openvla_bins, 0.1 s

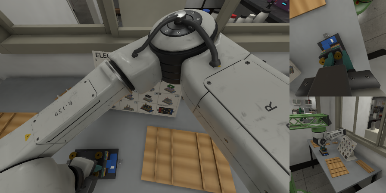R -173 264 333, 0 52 85, -24 83 -51, 31. Base. Camera 524, 0 -52 -85

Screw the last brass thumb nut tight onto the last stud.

128 128 128 128 105 90 83 128 128 128
